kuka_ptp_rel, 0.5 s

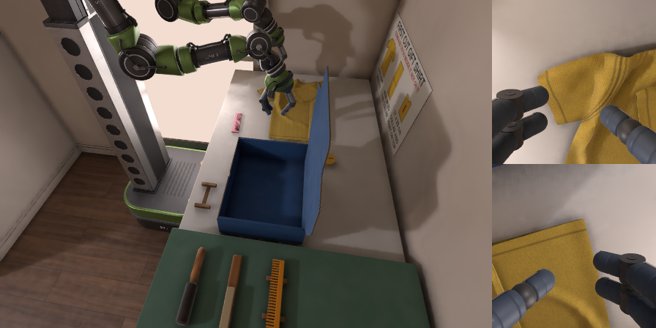R joints -15 8 92 -16 -63 -155, 572 -118 114, -1 0 -100, -99 13 1, 30, tips 0 -24 144, 12 23 146, -12 24 146. L joints -13 -1 104 -17 -66 -153, 514 156 118, -1 0 -100, 98 22 -1, 41, tips 0 30 146, 12 -28 147, -12 -28 146. Torso joints 740. Base. Camera 625 -883 730, -14 63 -76, 98 19 -2

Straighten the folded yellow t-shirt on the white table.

R: PTP_REL {A1 0.19, A2 0.87, A3 -11.39, A4 -1.53, A5 10.59, A6 2.75}
R: SET_thumb({thumb_x 0.0, thumb_y -0.2, thumb_z 1.0})
R: SET_index({index_x 0.0, index_y -0.8, index_z 0.3})
R: SET_middle({middle_x 0.0, middle_y -0.9, middle_z 0.3})
L: PTP_REL {A1 -1.42, A2 -0.72, A3 -9.85, A4 -2.61, A5 9.63, A6 4.82}
L: GRIP(41.5)
